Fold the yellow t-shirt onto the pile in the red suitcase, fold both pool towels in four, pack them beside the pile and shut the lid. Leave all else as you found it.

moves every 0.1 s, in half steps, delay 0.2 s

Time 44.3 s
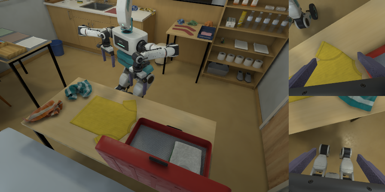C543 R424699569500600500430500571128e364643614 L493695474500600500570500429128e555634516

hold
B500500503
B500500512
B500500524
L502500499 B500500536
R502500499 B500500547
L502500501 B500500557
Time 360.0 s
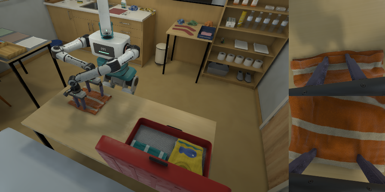C543 R398742513499600498409500540126e330659541 L379742469499600497408500540052e450653489

R503506510
R502506508
hold
hold
R502504506
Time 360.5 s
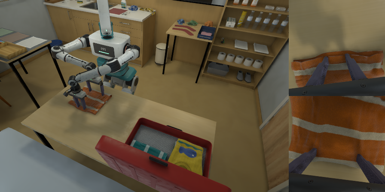C543 R399742515499600497409500540126e330659541 L379742469499600497408500540052e450653489

hold
R502502506502500499496
R502492506
R501482504502500499492
R500478500500500500500
R500482500500500500478
R500488500
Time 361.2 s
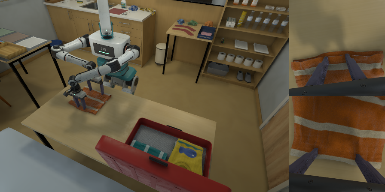C543 R399739516499600498409500540118e330658541 L379742469499600497408500540052e450653489

R501494502498500501476
R501496504
R502498506498500501476
R503498503
R503500503
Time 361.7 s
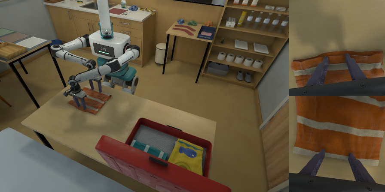C543 R400737517499600497408500540064e330656541 L379742469499600497408500540052e450653489

R501502504
R501508502
R500514500
R500518500
R500524500
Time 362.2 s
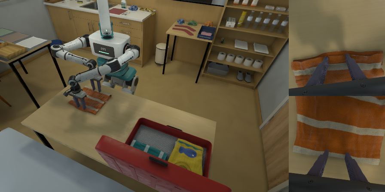C543 R400737517499600496409500540052e330656541 L379742469499600497408500540052e450653489

R500524500
R500516500
R500506500
hold
hold
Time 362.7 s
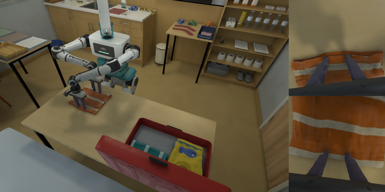C543 R400742517499600496409500540052e331659541 L379742469499600497408500540052e450653489

L500508500
L500510500
R500506500
L500510500
L502512499
R500506500
R500508500500500500494 L500512500500500500493
hold
R500506500
L500512500500502500504
L502512499500500500507
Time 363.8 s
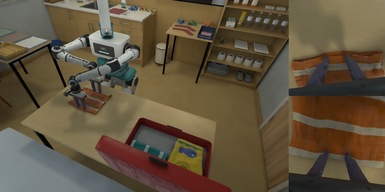C543 R400742517498600496409500540052e331659541 L379742469499600497408500540052e450653489

L502512499500500500490
R500506500500500500493 L502512499502500499493
hold
R498508501
hold
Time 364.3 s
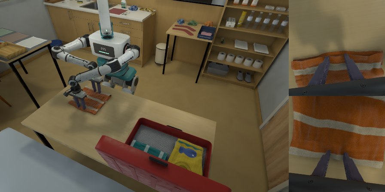C543 R400742517498600496409500540040e331659541 L379742469498600497408500540046e450653488

R498506501502500499493 L500512500500502500493
hold
R500508500
L502512499500500500504
L502514499500500500497
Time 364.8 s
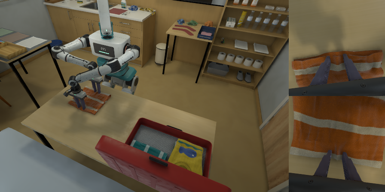C543 R400742517498600496408500540033e331659541 L379742469498600497408500540040e450653488

hold
R501506502500500500493 L500512500500500500492
hold
hold
R498508501
R498508501502498499493 L500512500502500499493
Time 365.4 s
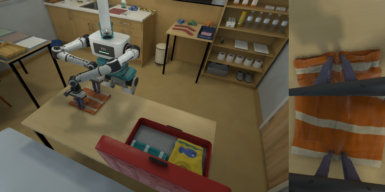C543 R400742517498600496409500540031e331659541 L379742469498600497408500540027e450653488

hold
L502514499
hold
R500506500502500499492 L500512500499500498492
hold
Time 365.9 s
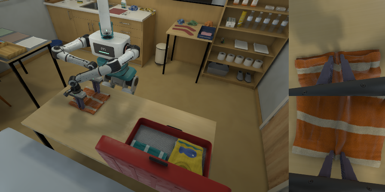C543 R400742517498600496408500540021e331659541 L379742469498600497408499540022e450654488

R500508500 L502514499
R500508500500500500500
R500508500500500500492 L502512499500500500492
hold
R500508500 L502514499
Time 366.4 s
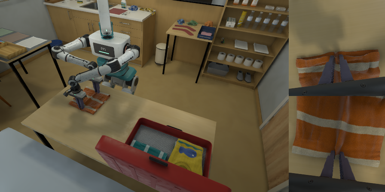C543 R400742517498600496408500540011e331659541 L379742469498600497408500540011e450654488

hold
R500508500500500500495 L502514499500500500495
hold
R500508500501500498495
R500508500501500498495 L502512499
hold
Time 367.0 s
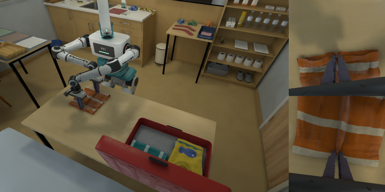C543 R400742517498600496408500540010e331659540 L379742469498600496408499540009e450653488

hold
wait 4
R501496502 L502502499
R501482502 L502488499501500498500
R500474500 L500478500
R500470500 L498470501
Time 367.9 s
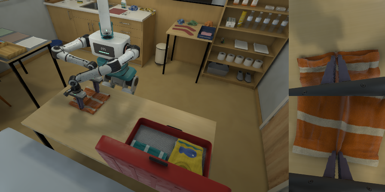C543 R400741518499600496408500540008e331659541 L379742469498600497408499540008e451653488

R500468500 L499466498
R500466500 L499466498
R500464500 L500464500
R501462502 L500460500502500499500
R498460501501500502500 L500458500e497476505
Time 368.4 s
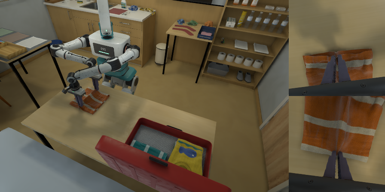C543 R400734518499600496408501540007e330654542 L379735469499600497408500540008e451650488

R500456500 L500458500
R500454500 L499454498499500498500
R500452500 L499452498
R500450500 L498448501
R502448501500500500500 L500448500502500499500
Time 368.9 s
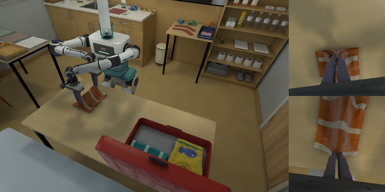C543 R400721518498600496408500540007e330648542 L379722469499600498408500540008e451644489

R500446500e502466508 L500446500e495474512
R500450500 L500450500
R500470500 L500468500
R500490500
hold
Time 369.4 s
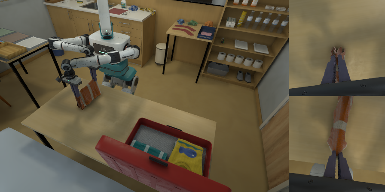C543 R400707518498600496408500540007e330641544 L379708469500600499408500540008e451638492

hold
L500500500
hold
hold
R497494503496496501500 L503490497498496501500
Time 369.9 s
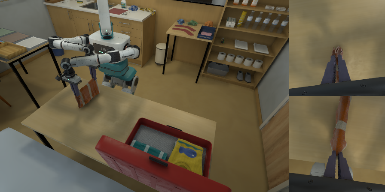C543 R400706518498600496408500540007e330640545 L379706469500600499408500540008e451637492

R493488504495492504500 L507480496499492502500
R489486505497488503500 L511478495499490502500
R487488504497488503500 L513484494499488502500
R485488504497488503500 L513488494497486503500
R487486504497486503500 L513486494497486503500
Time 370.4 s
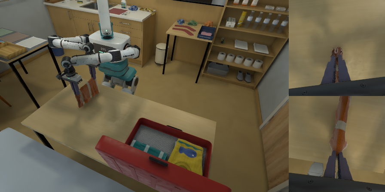C543 R399704518497600493406499535007e329639546 L380703468499600498407499536008e453635492

R485484504497482503500 L515486494499484502500
R480484504495480505500 L517484495499482504500
R478482502495480505500 L519482495497480505500
R478480502495478505500 L522480496497478505500e532476501
R475480501493476506500 L524480495497474505500
